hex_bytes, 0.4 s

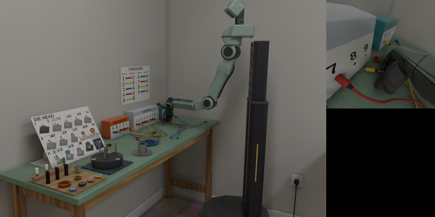R 4 588 2556, -33 94 10, 30 0 95, 10, tips 22 36 128, 23 77 131, 8 53 89, -13 48 80. Base. Camera 586, 0 18 98, 100 0 0

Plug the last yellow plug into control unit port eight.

800800800800800800F9C80583C7FB80D7BF800800800800800800800800800800
